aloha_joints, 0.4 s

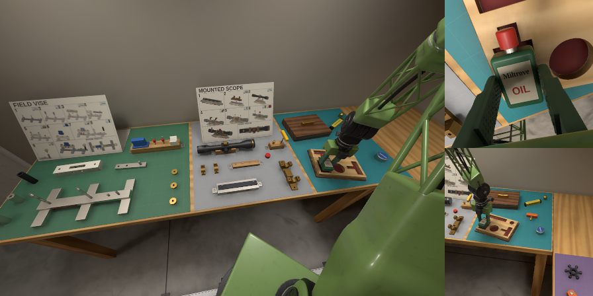R joints -3 31 130 1 19 -24, 645 34 52, 0 0 -100, 44 -90 0, 45. Torso joints 625. Base. Camera 6 235 680, 56 34 -76, 52 -86 0
[-0.055, 0.534, 2.273, 0.015, 0.336, -0.416, 0.43, 0.625, 0.000, 0.000, 0.000]

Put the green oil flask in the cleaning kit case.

[-0.056, 0.539, 2.275, 0.015, 0.328, -0.416, 0.33, 0.625, 0.000, 0.000, 0.000]
